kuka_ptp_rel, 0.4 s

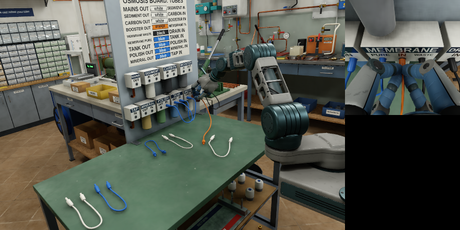R joints -47 84 38 73 -29 26 122, 753 -124 154, 73 0 -69, -48 -71 -52, 5, tips 0 -12 156, 10 0 156, 0 13 159, -12 0 159. Torso joints 578. Base. Camera -134 903 538, 69 -64 -34, -70 -71 -8

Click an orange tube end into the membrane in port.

PTP_REL {A1 0.70, A2 -1.09, A3 0.60, A4 -0.88, A5 0.25, A6 0.22, A7 0.28}
GRIP(0.0)
